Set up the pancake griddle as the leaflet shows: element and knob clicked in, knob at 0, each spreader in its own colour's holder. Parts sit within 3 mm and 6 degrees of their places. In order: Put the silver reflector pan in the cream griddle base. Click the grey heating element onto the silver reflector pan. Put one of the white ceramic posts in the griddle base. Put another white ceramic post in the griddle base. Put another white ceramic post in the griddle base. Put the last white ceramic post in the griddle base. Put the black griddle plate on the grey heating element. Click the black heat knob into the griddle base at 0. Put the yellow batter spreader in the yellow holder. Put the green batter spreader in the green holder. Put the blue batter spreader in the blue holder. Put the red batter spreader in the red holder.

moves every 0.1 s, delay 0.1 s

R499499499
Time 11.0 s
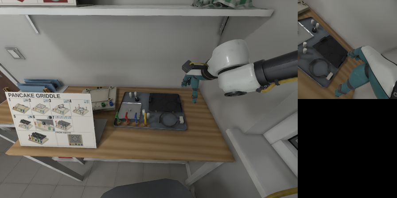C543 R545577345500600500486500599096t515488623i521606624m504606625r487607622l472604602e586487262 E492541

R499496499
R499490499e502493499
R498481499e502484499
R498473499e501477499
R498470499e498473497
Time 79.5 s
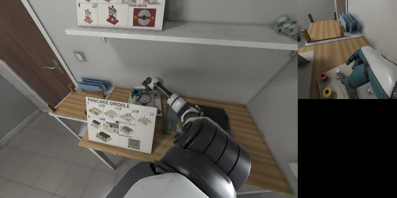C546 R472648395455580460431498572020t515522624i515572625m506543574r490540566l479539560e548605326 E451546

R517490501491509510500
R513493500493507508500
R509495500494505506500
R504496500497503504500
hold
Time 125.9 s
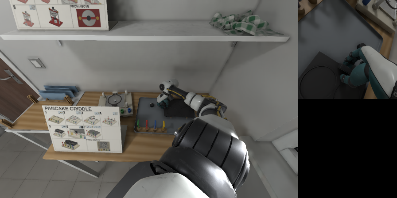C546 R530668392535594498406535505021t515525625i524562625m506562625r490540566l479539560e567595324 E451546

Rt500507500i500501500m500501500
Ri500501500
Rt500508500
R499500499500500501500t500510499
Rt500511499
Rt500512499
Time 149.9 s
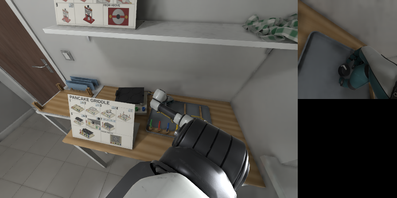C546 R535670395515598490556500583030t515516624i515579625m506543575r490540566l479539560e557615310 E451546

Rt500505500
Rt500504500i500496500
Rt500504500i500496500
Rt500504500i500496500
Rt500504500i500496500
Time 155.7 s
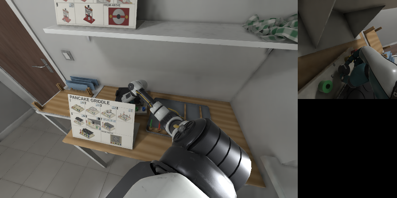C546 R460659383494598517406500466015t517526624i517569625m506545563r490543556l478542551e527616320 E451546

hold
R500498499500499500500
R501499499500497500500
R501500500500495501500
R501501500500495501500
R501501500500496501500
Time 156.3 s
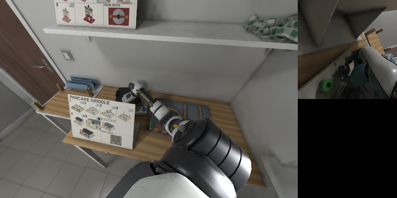C546 R460660384493598517408500461015t517526624i517569625m506545563r490543556l478542551e527615321 E451546

R501502499
R500503499
R500503499
R500503499
R500504498
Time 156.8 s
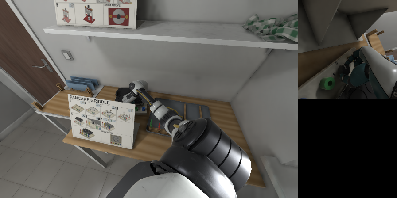C546 R460662384492598516409499459015t517526624i517569625m506545563r490543556l478542551e526615321 E451546

R500504498
R500504498
R500502499
hold
hold
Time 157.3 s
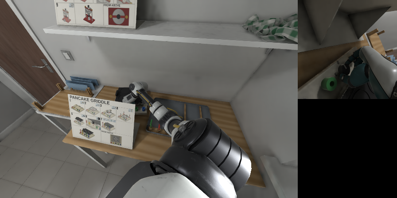C546 R460664384492598517409499459015t517526624i517569625m506545563r490543556l478542551e526615321 E451546

R500505499t502527491
R500508499
R500511498
R501513498
R501515499
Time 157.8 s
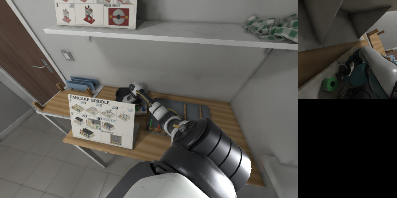C545 R460665385491598517409499459015t517526624i516568625m506545563r490543556l478542551e525615321 E451546

R501516499t501527490i503473490
R500517499
R500516499
R500511499
R501506499
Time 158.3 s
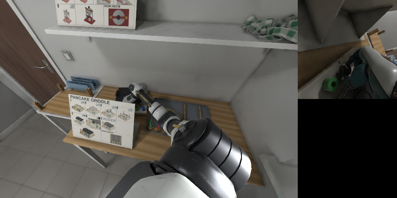C545 R460665386491598518409499459015t516526623i515568625m506545563r490543556l478542551e523615323 E451546

R501502499
R500498499
R500496499
R500494499
hold
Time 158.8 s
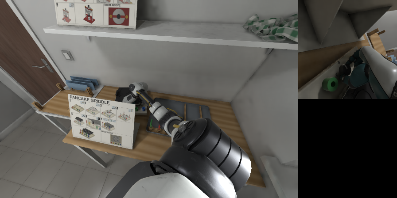C546 R460665384492598516409499459015t515526624i515568625m506545563r490543556l478542551e526615320 E451546

hold
R500498498
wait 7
Rt503527491i504475491
Rt501513497i502487497
Rt500499500i500501500
Rt500498500i500502500
Rt500496500i500504500
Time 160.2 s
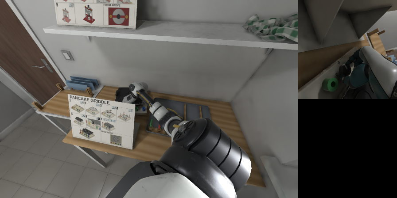C546 R460665383492598516409499459017t515525624i515569625m506545563r490543556l478542551e526616320 E451546

Rt500493500i500506500m500499503r500498502l500499502
Ri500506500m500499507r500497504l500499503
Rt500496500i500503500m500498507r500498507l501498506
Rt500499500m500500506l501499503
R500492498m500500505r500500503l500500502
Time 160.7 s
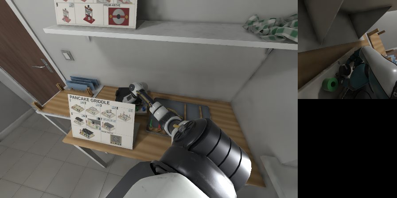C546 R460665383492598516409499459027t515517624i514576625m506543569r490540560l478541554e526616320 E451546

R501481496m500501503r500500502l500500502
R503473494499501500500r500500502
R504470493497503501500m500500501r500500502
R506474492494508502500m500500501r500500502l500500501
R508481491491512503500
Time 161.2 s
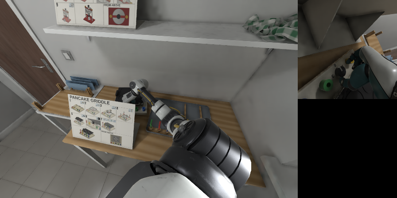C546 R461656382492599515408498461027t515517624i515576625m506543574r490540565l478540558e530614321 E451546

R509487491489513503500
R508490493490513502500l501499501
R507492494491511502500
R505494495493509502500
R503496496496505501500
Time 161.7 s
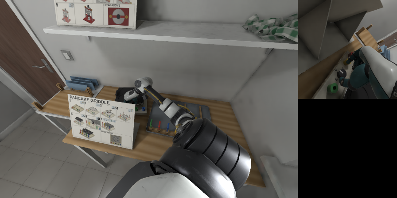C546 R465650378489599501402490482027t515517624i515576625m506543574r490540566l479539559e541612322 E451546

hold
hold
R499498499500500500500
hold
B499500498
R500499499 B493500489
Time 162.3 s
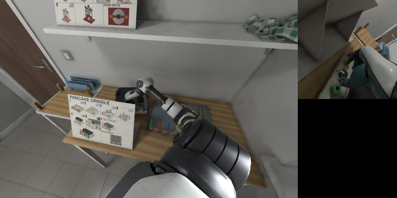C546 R466649377489599498402488487027t515517624i515576625m506543574r490540566l479539559e544611322 E451546

B482500474
B471500457
B461501444
B456502436
B453502432
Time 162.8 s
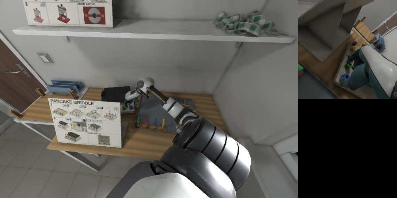C546 R467649376489599498402488487027t515517624i515576625m506543574r490540566l479539559e542610324 E451546

B456501435
B461501443
B471501457
B482501472
hold
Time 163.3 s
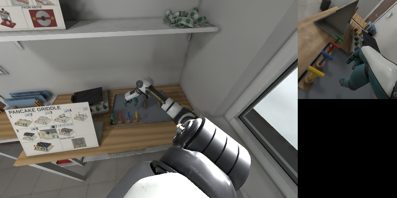C545 R465648378488599498402488487027t515517624i515576625m506543574r490540566l479539559e540611325 E451546

hold
hold
hold
hold
hold
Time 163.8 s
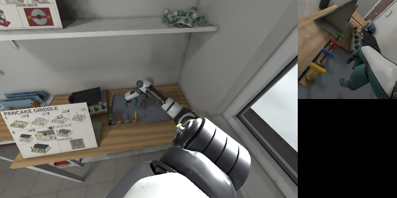C546 R466649377489599498402489487027t515517624i515576625m506543574r490540566l479539559e545611322 E451546

hold
hold
hold
hold
hold
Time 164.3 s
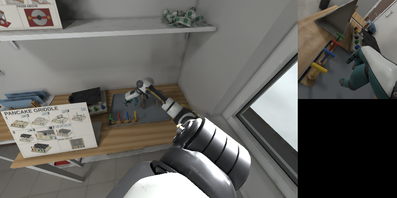C546 R466649377489599498402488487027t515517624i515576625m506543574r490540566l479539559e544611322 E451546

R503497499497503501500t500504500i500495500
R507496499494506503500
R511495499490510504500t500504500i500495500
R512494499488512505500t500503500i500495500
R514493499485514505500t500503500
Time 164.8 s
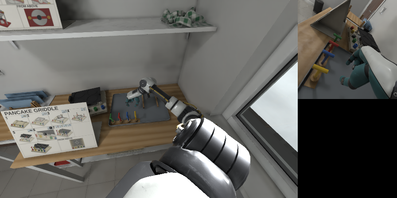C546 R469648377484598489401484498021t515521624i515571625m506543574r490540566l479539559e549608323 E451546

R516493499483516506500
R518493499482517505500t500503500
R518493498482518504500t500505500i501494499m500500499r500500499
R517494497481518503500t500502500i500499500m500501500r500500499
R516495497480518503500t501506499i501492499m500500499
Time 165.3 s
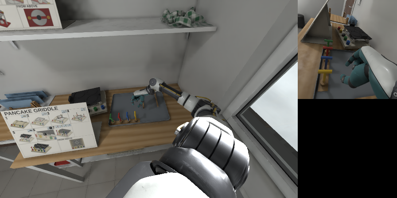C546 R476645376470589467407480532013t515526624i515566625m506543574r490540566l479539559e563598324 E451546

R515497496480518502500t500499501i500502501m500500501r500500501
R514498496481517500500
R511500494482515500500
R507502493484513500500t500499500
R499508489489509500500
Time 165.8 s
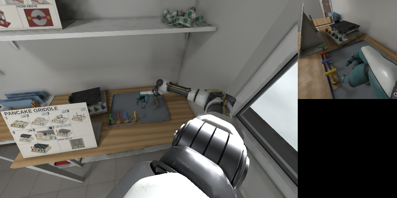C546 R483644374455575451422494562014t515526625i516567626m506544575r490540566l479539559e573586325 E451546

R493512487494505499500
R493510490
hold
hold
hold
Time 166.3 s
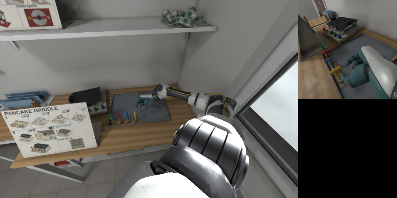C546 R481648370453571448426500567014t515526625i516567626m506544575r490540567l479539559e574588323 E451546

R499499500500500500500
R498499499
R495504495
R492509490
R489514487
R488515487
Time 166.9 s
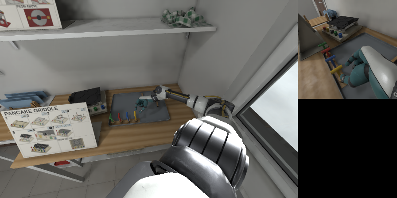C546 R480651368453571448426500567014t515526625i516567626m506544575r490540567l479539559e573592321 E451546

R489513488
R491511490
R493508492500500500500
R495505495
R497502497
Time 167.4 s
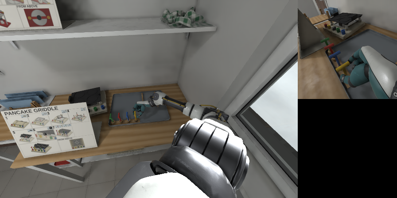C546 R475657363452571448426500567014t515526625i516567626m506544575r490540567l479539559e570601316 E451546

hold
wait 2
Rt500506500i500494500
hold
Rt500506500i500493500
Rt500505500i501493500
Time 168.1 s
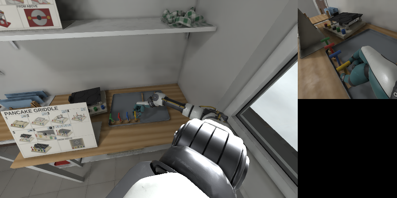C546 R475658363452571448426500567008t515530625i516563626m506544575r490540567l479539559e569603315 E451546

Rt500505500i501493500
Rt500505500i501493500
Rt500503499i500496499r500500499
Rt500508497i501493497m500500498r500500498l500500499
Rt500513495i501491495m500500497r500500497l500500497
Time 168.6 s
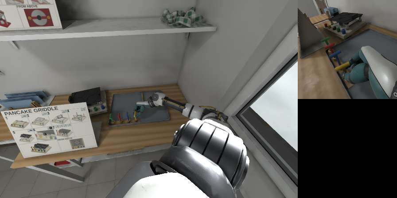C546 R475658363452571448426500567002t516533625i516555626m506544575r490540566l479539559e569603316 E451546

Rt500512496i501492497m500500497r500500497
Rt500506498i501495498m500500497r500500497l501500497
Rm500500497r500500497
Rm500500497r500500497l500501498
Rm500500497r500501498
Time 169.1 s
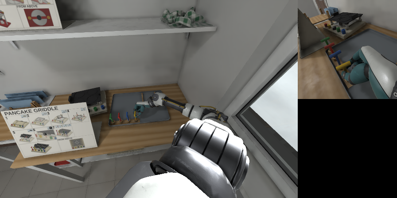C546 R475658363452571448426500567000t516535624i516555625m506544570r490540562l479539555e569602316 E451546

hold
hold
Rm500500498r499501499l500501499
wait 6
Rt500503499i501497499
Rt500499500i500499500
Rt500498500i500502500
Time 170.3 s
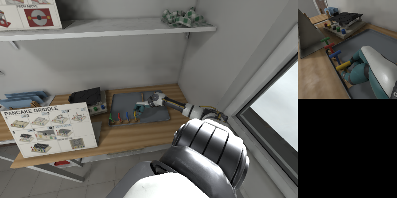C546 R475658363452571448426500567001t516534624i517555625m507544566r490541559l478541553e569603316 E451546

Rt500496500i499504500
Rt500491500i499512500m500500502r500500502l500500501
Rt500493500r500499504
Rt499496500m500500502r500499505l501498503
Rm500500502r500499504l501498503
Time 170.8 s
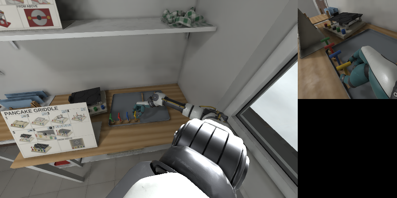C546 R475658363452571448426500567014t515526624i516567625m507544567r490541562l478541554e569603315 E451546

Rm500500502l501499504
Rm500500502r500500502l500499502
Rm500500502l500500502
Rm500500502
Rm500500502
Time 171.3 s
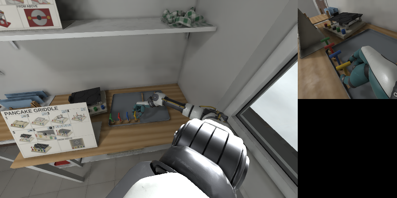C546 R475658363452571448426500567015t515525624i515568626m507544570r490540566l478539559e569602316 E451546

Rm500500502
Rm499500502
Rm499500502
R499499499500502500500t500505500i500495500m500500502
R499499499500510499500
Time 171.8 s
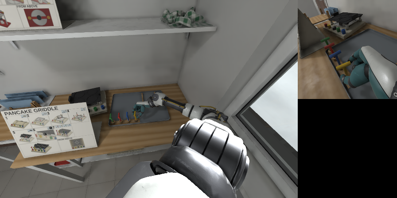C546 R475658363452571448426500568015t515525624i515568626m506543573r490540566l478539559e569602315 E451546

R500499497501518499500i500495500
R500497496501514500500t500504500i500494500
Ri500494500
R498498499500501500500t500504500i500494500
Rt500504500i501494500
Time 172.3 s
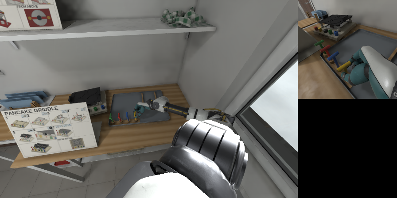C546 R475657363444571458439500579004t515532624i516559626m507543574r490540566l478539559e574601312 E451546

Rt500504500i501494500
Rt500502499i501497499
Rt500508497i501493497m500500498r500500498l501500499
Rt500514495i501490495m500500497r500500497l501500497
Rt500512496i501491496m500500497
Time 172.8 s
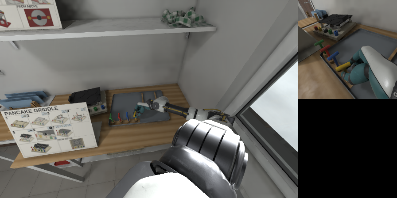C546 R475658363445571457439500579000t516534624i516554625m507544573r490540565l479539559e574602312 E451546

Rt500506498i501495498m500500497r500500497l501500497
Rt500504499i501496499m500500497r500500497
Rm500500497l500500498
Rt500505499m500500497r500501498l500501498
Rm500500497r500501498
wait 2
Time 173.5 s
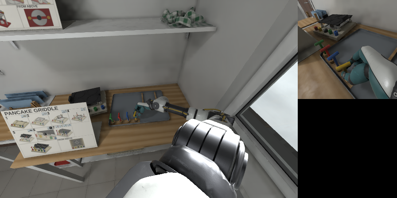C546 R475658363445571457439500579000t516534624i517555625m507544566r490541560l479540553e574602312 E451546

hold
Rt500503499i500498499
Rt500499500i500499500
Rt500498500i500502500
Rt500496500i500504500
Rt500491500i499513500m500500502r500500502l500500502
Rt500493500i499511500r500500504l500498502
Rt500497500m500500502r500500504l500498503
Ri499502500m500500502r500500504l501499503
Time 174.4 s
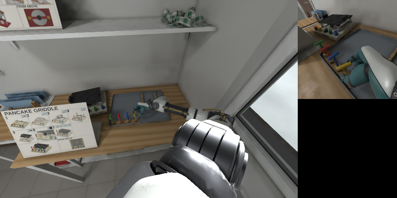C546 R475658363445571457439500579014t515526624i516566625m507544568r490540561l479540555e574602312 E451546

Rm500500502r500500502
Rm500500502r500500502l500500502
Rm500500502
Rm500500502l500500501
Rm500500502l500501501
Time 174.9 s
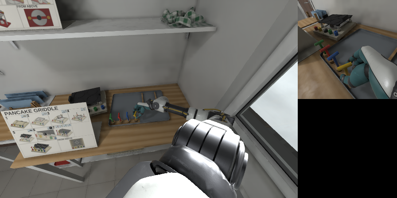C546 R475658363445571457439500579015t516526624i515568626m507543570r490540566l479538559e574602312 E451546

Rm499500502
Rm499500502
Rm500500502
hold
R499499500500502500500t499504500i500494500
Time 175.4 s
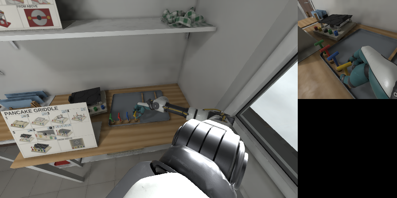C546 R475658363445571457439500579014t516526624i515568626m506543573r490540566l478539559e574602312 E451546

R500500499499509500500
R501500498499516500500t500504500i501494500
R501498497500516501500t500504500i501494500
R499497497500509501500t500504500i501494500
Rt500504500i500494500
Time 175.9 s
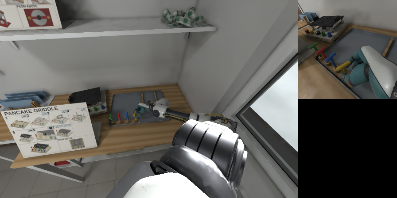C546 R475658363438571467453501588006t515531624i516561626m507543574r490540566l478539559e576604306 E451546

R498499500500501500500t500504500i500494500
Rt500502500i501494499
Rt500504499i501495498
Rt500510496i501492496m500500498r500500498l501500498
Rt501513496i502491496m500500497r500500497
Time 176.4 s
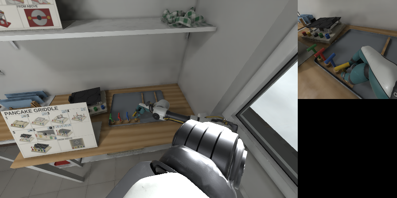C546 R475658363437571468456501590001t515533625i516554626m507543574r490540566l478539559e576605304 E451546

Rt500507498i501494498m500500497l501500497
Rt500504499i501495498m500500497r500500497
Rm500500497r500500497l500500498
Rm500500497r500500497l500500498
Rm500500497
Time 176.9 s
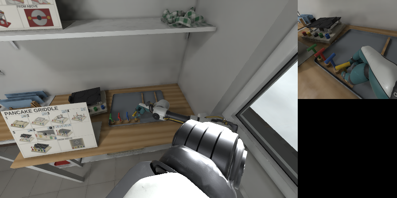C546 R475658363437571468456501590000t515534624i516555625m507543569r490540562l479539556e576606304 E451546

hold
Rm500501498r499501499l500501499
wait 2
Rt500503499i500497499
Rt500501500i500499500m500499500
Rt500498500i500502500
Rt500496500i500504500
